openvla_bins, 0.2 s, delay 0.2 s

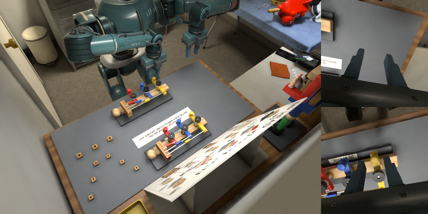R -32 -156 998, -2 59 81, 82 -46 35, 34. L 150 -257 990, -1 59 81, 82 -45 34, 39. Base. Camera 1699, 2 -59 -80

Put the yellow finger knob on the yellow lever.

128 117 113 128 128 128 79 128 128 128 128 128 128 91 128 128 128
